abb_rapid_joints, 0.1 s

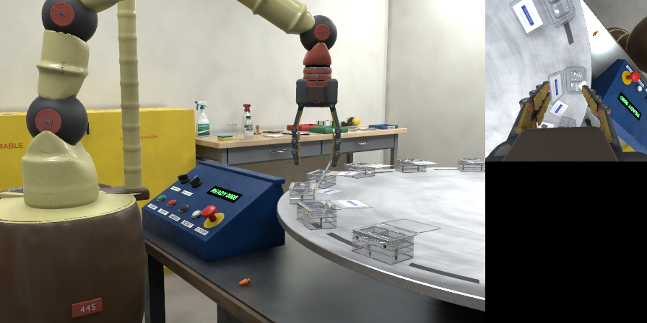R joints -60 10 28 84 0 58 104, 320 509 254, -1 -1 -100, -69 -72 1, 71. Torso joints 247. Camera 1151 -231 407, -83 54 -15, 55 84 -1
MoveAbsJ [-60.2,10.1,27.7,84.3,0.3,58.1,104.0], vmax, fine, tool0;
g_MoveTo 71.0;
Set_torso [247.0];

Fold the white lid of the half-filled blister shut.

MoveAbsJ [-60.0,11.5,26.2,83.2,1.8,65.9,103.2], vmax, fine, tool0;
